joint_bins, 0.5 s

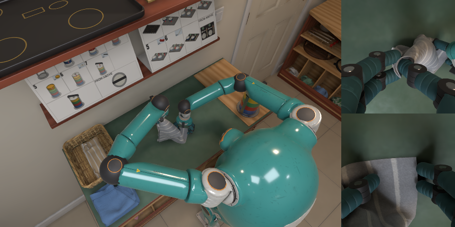R joints 90 20 -87 79 84 -75 -146, 436 53 17, 0 0 -100, -70 -71 0, 42, tips 0 -30 145, 12 28 147, -12 29 146. L joints 99 76 -77 121 -91 76 -32, 456 201 238, 31 -6 -95, -18 -98 0, 0, tips 0 8 146, 12 -5 148, -12 -3 146. Torso joints 478. Base. Camera -76 447 1148, 48 -29 -83, -55 -83 -3

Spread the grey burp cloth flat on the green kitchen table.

128 128 128 127 128 128 128 59 128 133 128 128 124 128 128 121 128 128 128 128 128 128 128 128 0 128 128 128 128 128 128 128 128 128 128 128 128 128
